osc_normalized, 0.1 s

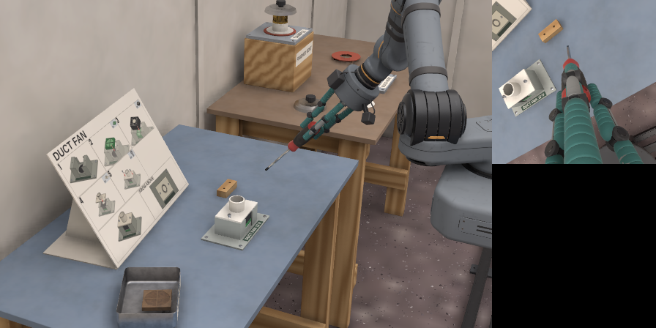R 528 -239 1027, 63 3 -78, 11 -99 4, 31. Base. Camera 2 1384 1792, 35 -82 -45, -91 -40 2

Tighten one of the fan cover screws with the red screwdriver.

[0.072, 0.085, 0.043, -0.119, 0.101, 0.187, 1.00, 0.000, 0.000, 0.000]
